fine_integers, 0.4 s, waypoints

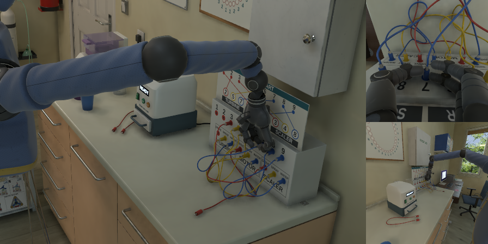R 911 -373 1062, 17 2 -99, -17 99 -1, 12, tips 0 -18 158, 15 17 160, -15 15 159. Base. Camera 78 -1747 1909, 33 84 -44, 94 -34 5
91116,-37312,106184,-2568,29623,124,1200,0,-1823,15823,1517,1709,16033,-1517,1544,15925,0,0,0

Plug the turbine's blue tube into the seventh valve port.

90427,-37477,106961,-2566,29660,147,1638,0,-2099,15944,1517,1718,16048,-1517,1916,16212,-16,-4,-4
